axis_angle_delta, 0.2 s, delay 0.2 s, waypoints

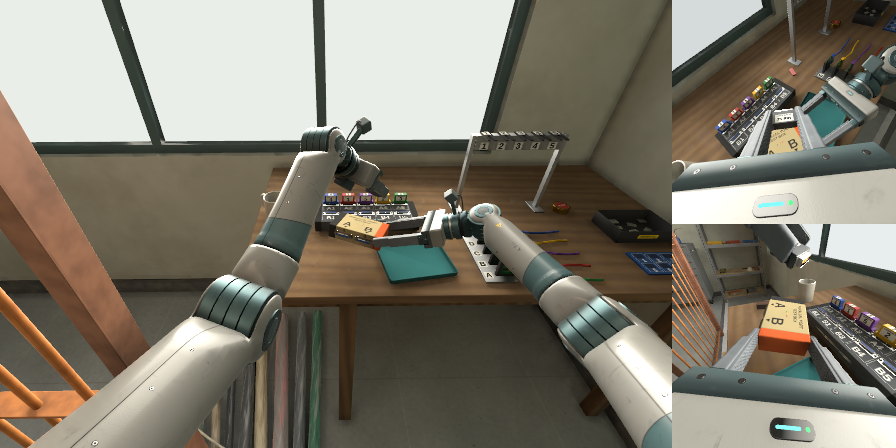R 826 -233 102, 41 84 -37, 86 -49 -16, 90. L 850 -210 235, 49 -55 -67, -77 -64 -4, 41. Camera 144 -15 656, 80 -10 -59, -13 -99 0

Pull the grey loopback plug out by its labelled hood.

right position: -0.7 8.8 -4.3; rotation: -0.36 -0.44 0.82 16.0; gripper: 7.9
left position: 0.1 0.0 0.1; gripper: 3.1
